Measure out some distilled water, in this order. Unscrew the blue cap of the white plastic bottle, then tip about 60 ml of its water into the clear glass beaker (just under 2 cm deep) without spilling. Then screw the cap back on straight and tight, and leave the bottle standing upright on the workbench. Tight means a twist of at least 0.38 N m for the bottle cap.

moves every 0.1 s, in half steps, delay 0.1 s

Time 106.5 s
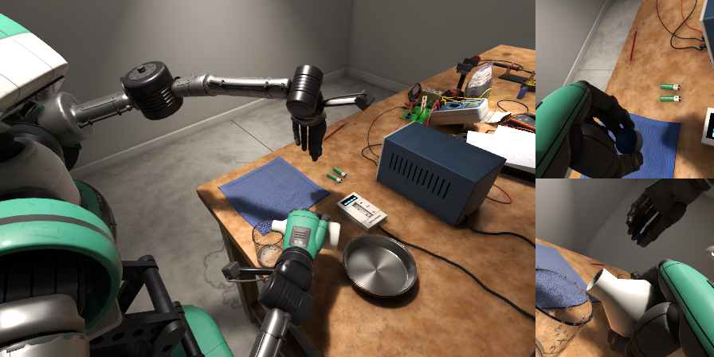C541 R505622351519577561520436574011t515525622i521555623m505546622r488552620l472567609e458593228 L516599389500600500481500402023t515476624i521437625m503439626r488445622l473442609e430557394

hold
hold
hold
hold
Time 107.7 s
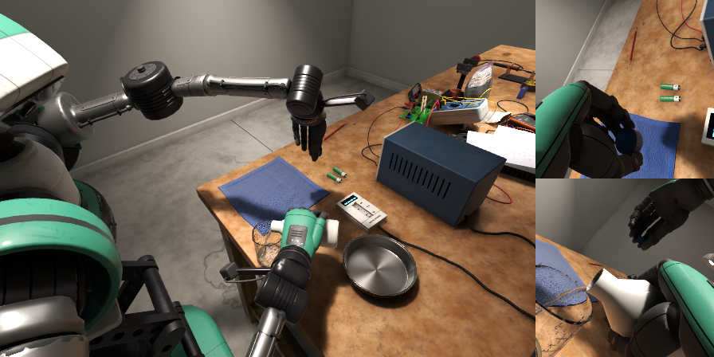C541 R505621351524576560516435575011t515525622i521555623m505546622r488552620l472567609e456595228 L516599389500600500481500402023t515476624i521437625m503440626r488445622l473442609e430557394

hold
hold
hold
hold
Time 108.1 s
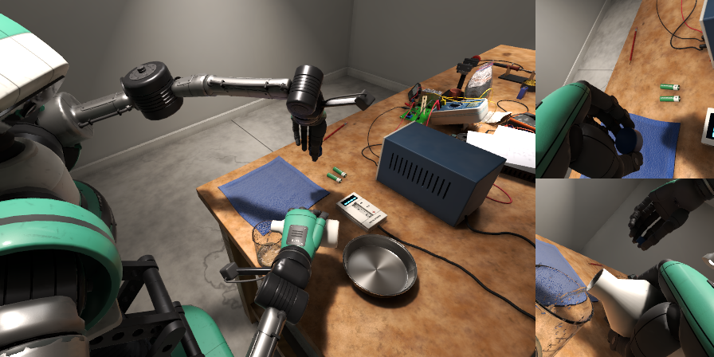C541 R505621351524576560516435575011t515525622i521555623m505546622r488552620l472567609e456595228 L516599389500600500481500402023t515476624i521437625m503440626r488445622l473442609e430557394

hold
hold
hold
hold
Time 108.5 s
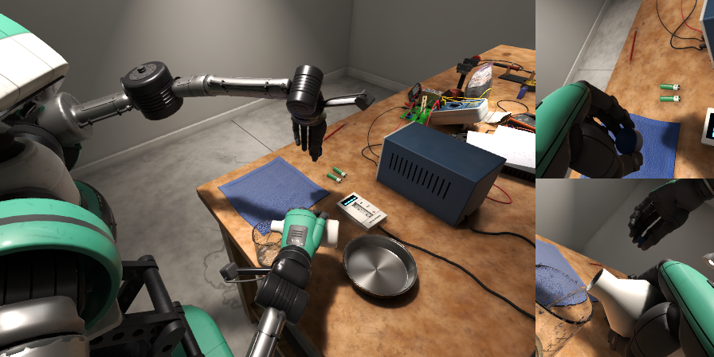C541 R505621351524576560516436575011t515525622i521555623m505546622r488552620l472567609e456595228 L516599389500600500481500402023t515476624i521437625m503440626r488445622l473442609e430557394

hold
hold
hold
hold
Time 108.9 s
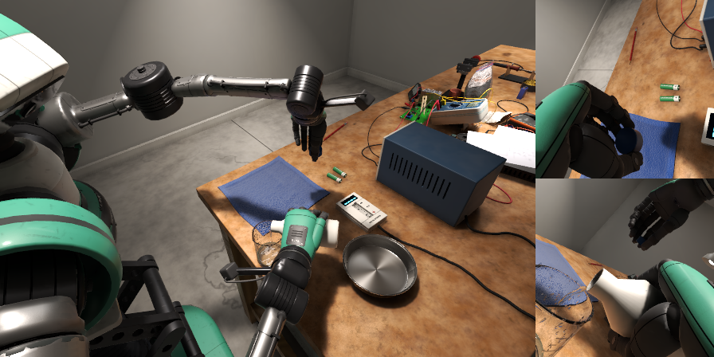C541 R505621351524576560516435575011t515525622i521555623m505546622r488552620l472567609e456595228 L516599389500600500481500402023t515476624i521437625m503440626r488445622l473442609e430557394

hold
hold
hold
hold
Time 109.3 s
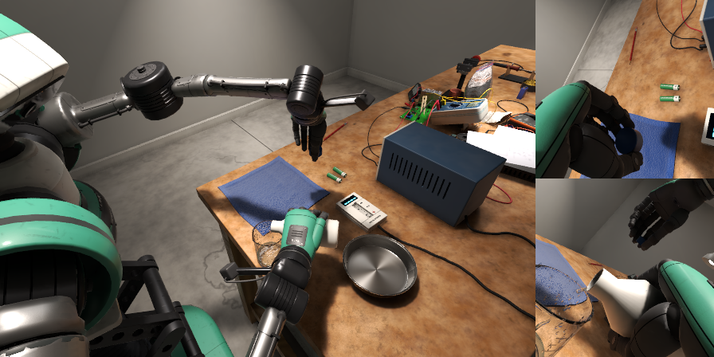C541 R505621351524576560516435575011t515525622i521555623m505546622r488552620l472567609e456595228 L516599389500600500481500402023t515476624i521437625m503440626r488445622l473442609e430557394

hold
R500498498498500502500
R500502498503500516500
R500506500506500529500
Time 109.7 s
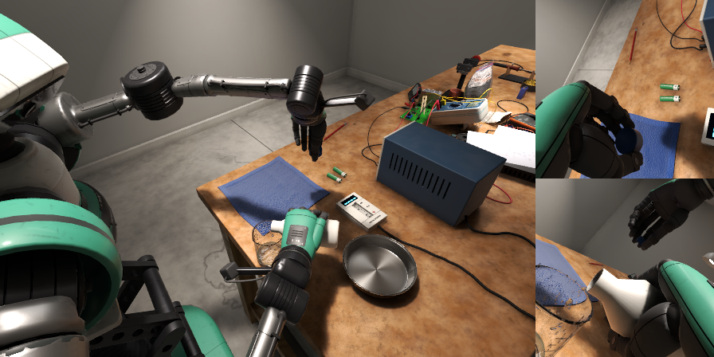C541 R505621351523576560517436575011t515525622i521555623m505546622r488552620l472567609e456595228 L516599389500600500481500402023t515476624i521437625m503440626r488445622l473442609e430557394

R498508500510500537500
R498504500510500539500
R500502500510500539500
R504498499510500537500
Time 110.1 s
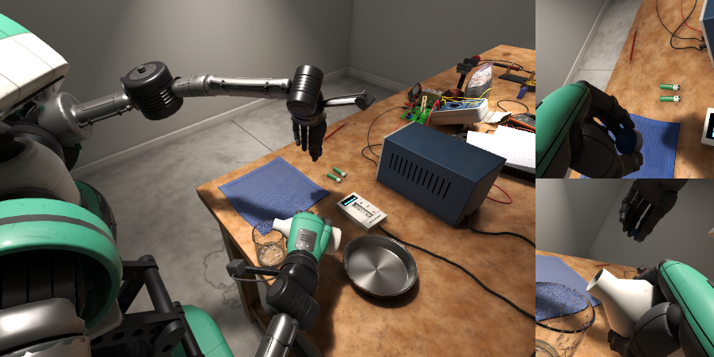C541 R504623351504576565533437571011t515525622i521555623m505546622r488552620l472567609e455599229 L516599389500600500481500402023t515476624i521437625m503440626r488445622l473442609e430557394

R504498499507500523500
hold
hold
hold
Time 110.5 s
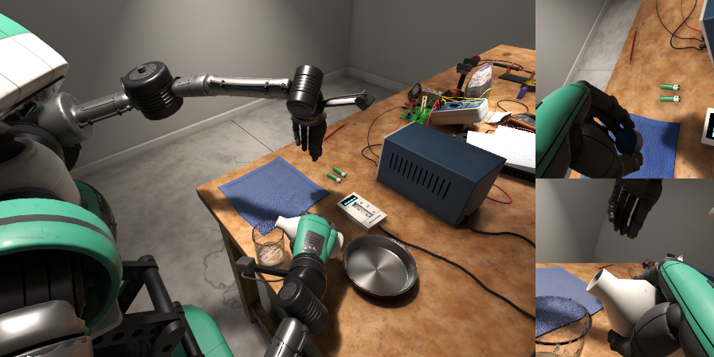C541 R505623351493573568541440568011t515525622i521555623m505546622r488552620l472567609e455603231 L516599389500600500481500402023t515476624i521437625m503440626r488445622l473442609e430557394

hold
hold
hold
hold
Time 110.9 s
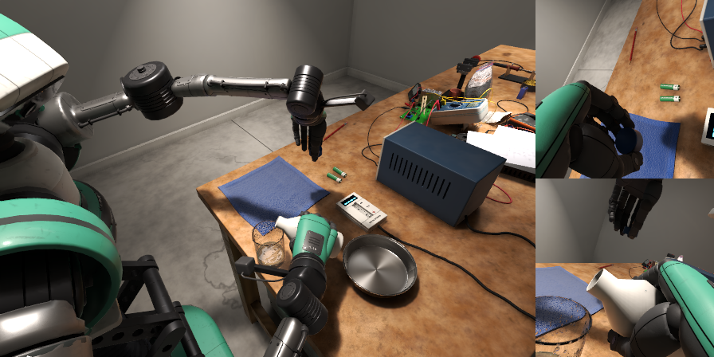C541 R505623351494573568541440568011t515525622i521555623m505546622r488552620l472567609e455603231 L516599389500600500481500402023t515476624i521437625m503440626r488445622l473442609e430557394

hold
hold
hold
hold
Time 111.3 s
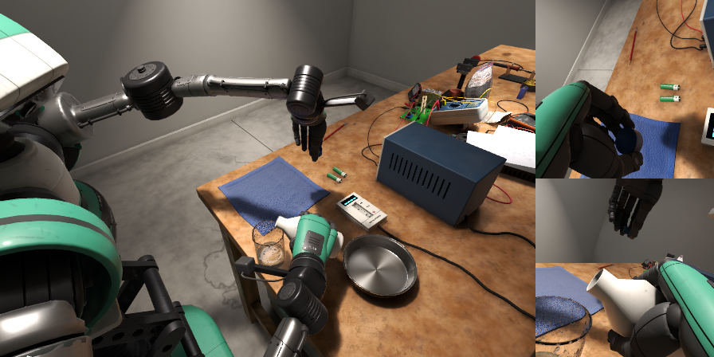C541 R505623351494573568541440568011t515525622i521555623m505546622r488552620l472567609e455603231 L516599389500600500481500402023t515476624i521437625m503440626r488445622l473442609e430557394

Lt501485497m501505498
hold
hold
hold
